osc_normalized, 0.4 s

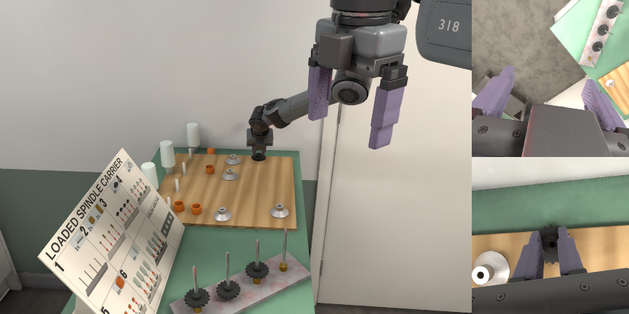R -29 -773 40, -27 -42 -87, -84 54 0, 23. L 392 -3 538, 0 0 -100, 0 -100 0, 94. Base. Camera 757 310 738, -47 -74 -47, -84 54 -1

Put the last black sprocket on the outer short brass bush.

[0.007, -0.003, 0.075, 0.000, 0.000, 0.000, 0.74, 0.000, 0.000, 0.000, 0.000, 0.000, 0.000, -1.00, 0.000, 0.000, 0.000]
